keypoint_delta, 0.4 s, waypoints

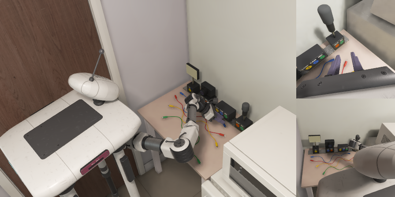R 244 1232 1125, 71 70 -7, 2 -12 -99, 32. Base. Camera 1378, -10 67 74, 99 14 0

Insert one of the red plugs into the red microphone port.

R528566520464531454421538461 B500500500
